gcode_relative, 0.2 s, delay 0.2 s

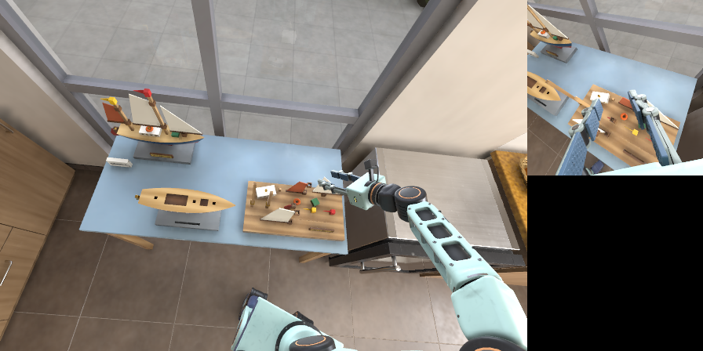R 526 123 352, 31 59 -74, 89 -47 0, 50. Base. Camera 102 232 1076, 41 12 -91, 45 -89 8

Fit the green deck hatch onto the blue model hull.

G91 G1 X5.9 Y-8.7 Z-46.1 A-0.9 B0.5 C-2.4 S49.7
